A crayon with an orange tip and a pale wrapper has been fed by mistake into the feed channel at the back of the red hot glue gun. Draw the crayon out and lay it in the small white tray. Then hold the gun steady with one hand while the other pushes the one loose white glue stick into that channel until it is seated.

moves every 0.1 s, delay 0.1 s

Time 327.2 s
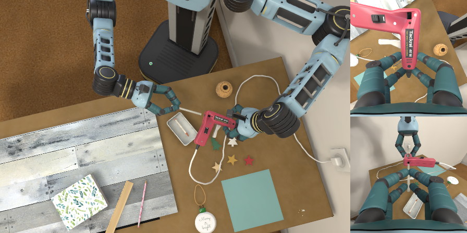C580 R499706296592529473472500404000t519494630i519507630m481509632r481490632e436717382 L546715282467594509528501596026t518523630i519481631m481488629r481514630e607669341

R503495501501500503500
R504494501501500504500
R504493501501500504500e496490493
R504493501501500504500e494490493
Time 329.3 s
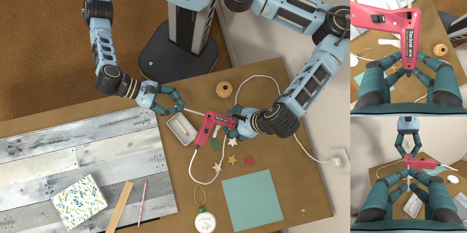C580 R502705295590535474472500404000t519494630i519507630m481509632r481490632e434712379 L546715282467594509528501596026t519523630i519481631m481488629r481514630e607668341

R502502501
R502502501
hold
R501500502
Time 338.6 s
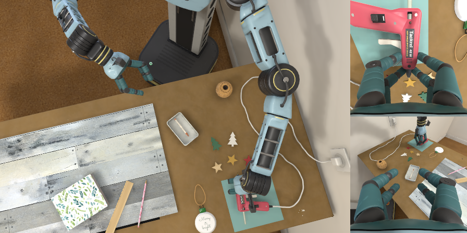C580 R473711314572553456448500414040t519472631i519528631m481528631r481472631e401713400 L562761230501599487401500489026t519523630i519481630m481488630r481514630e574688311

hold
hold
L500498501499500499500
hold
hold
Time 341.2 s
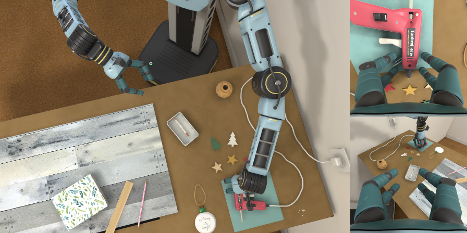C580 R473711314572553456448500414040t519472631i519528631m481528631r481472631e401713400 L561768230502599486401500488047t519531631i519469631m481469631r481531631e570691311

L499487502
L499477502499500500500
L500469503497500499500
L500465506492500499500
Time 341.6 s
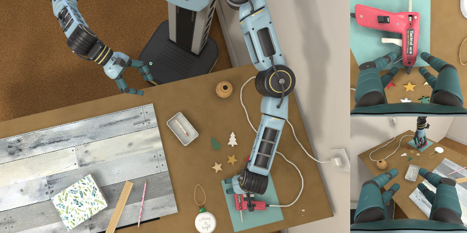C580 R473711314572553456448500414040t519472631i519528631m481528631r481472631e401713400 L561764230502599486401500488046t519531631i519469631m481469631r481531631e573690311

L500465511487500499500
L499467515482500498500
L498468517479500498500
L497468517477500498500
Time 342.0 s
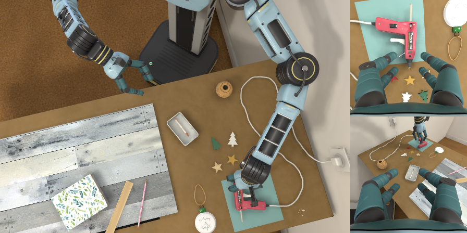C580 R474711314572553456448500414040t519472631i519528631m481528631r481472631e401713400 L561752233505595470401501488046t519531631i519469631m481469631r481531631e586683317

L497469517477501498500
L498470517478501498500
L498472516479501499500
L498477513483500499500
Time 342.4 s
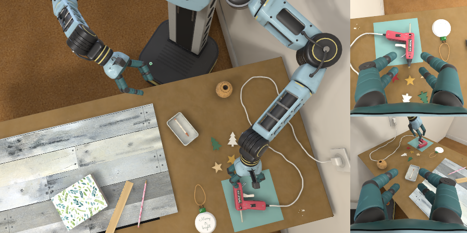C580 R473711314572553456448500414040t519472631i519528631m481528631r481472631e401713400 L561741238507583445401501488046t519531631i519469631m481469631r481531631e598676328

L498483510487500499500
hold
L499496503
hold
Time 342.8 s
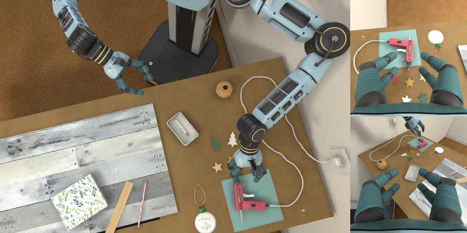C580 R473711314572553456448500414040t519472631i519528631m481528631r481472631e401713400 L560736240508574434401501488046t519531631i519469631m481469631r481531631e603672333

hold
hold
hold
hold
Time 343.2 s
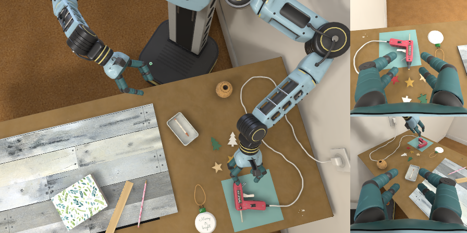C580 R474711314572553456448500414040t519472631i519528631m481528631r481472631e401713400 L560736240508574434401501488046t519531631i519469631m481469631r481531631e603672333

hold
hold
hold
hold
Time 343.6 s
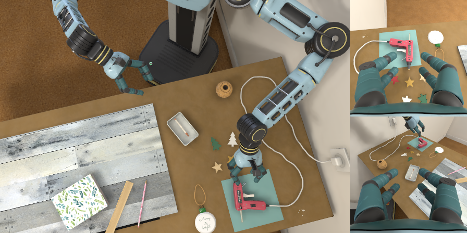C580 R473711314572553456448500414040t519472631i519528631m481528631r481472631e401713400 L560736240508574434401501488046t519531631i519469631m481469631r481531631e603672333

done
